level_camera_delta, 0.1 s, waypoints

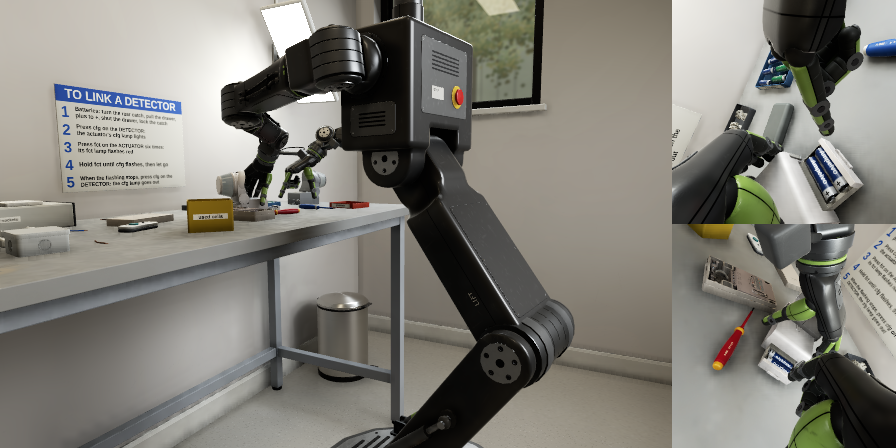R -128 85 1554, -5 100 -2, -90 -5 -43, 72, tips 15 -12 123, 15 106 124, 6 44 75, -10 40 66, -22 39 59. L -250 98 1480, -21 97 -10, 42 -1 -91, 96, tips 15 13 123, 21 -106 124, 4 -106 125, -13 -107 122, -27 -101 104. Base. Camera 988, 0 12 99, 100 1 0

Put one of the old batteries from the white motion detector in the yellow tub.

R500500500500500500499t500501500i500500500m500500500r500500500l501500499 L501494500501500500500t500500500i500500500m500499500r500500500l499497498 B500500500
